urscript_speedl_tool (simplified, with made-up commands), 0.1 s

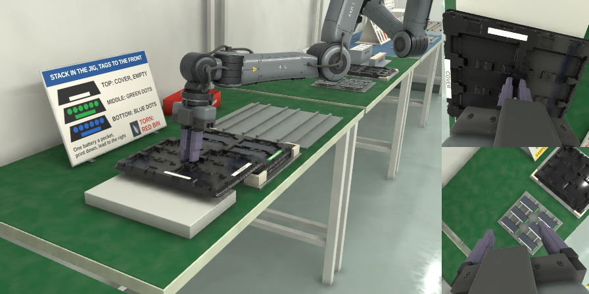R 523 254 2070, -16 88 45, 93 -2 37, 94. L -72 414 1033, -10 98 -16, -86 -1 51, 15. Base. Camera 481, 0 36 93, 100 -1 0

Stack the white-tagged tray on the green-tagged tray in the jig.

right: speedl(in_tool([0.000, 0.000, 0.000, 0.00, 0.00, 0.00]), a=5)
right: rq_move(0)
left: speedl(in_tool([-0.228, 0.001, -0.042, 0.00, 0.00, 0.00]), a=5)
left: rq_move(223)
set_base([0.000, 0.000, 0.00])
